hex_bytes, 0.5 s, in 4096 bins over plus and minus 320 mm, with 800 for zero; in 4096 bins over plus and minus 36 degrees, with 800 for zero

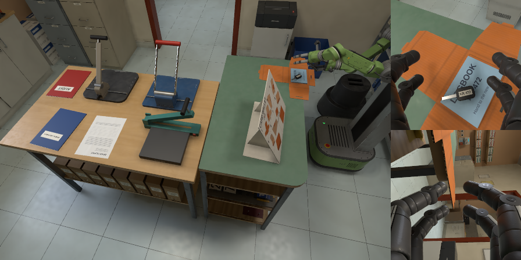R 789 1063 1393, -94 3 35, -1 -100 7, 20, tips 18 -18 146, 18 17 147, -18 17 147, -18 -18 147. L 637 930 1252, -33 65 68, 94 18 28, 92, tips 18 54 147, 18 -54 147, -18 -54 147, -18 54 147. Base. Camera 1075, -5 79 61, 100 6 0

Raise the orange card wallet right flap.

8107C77F87A583B779D588008008008008008008008008008008008008327FD8077E480981B440800800800800800800800800800800800800800800800
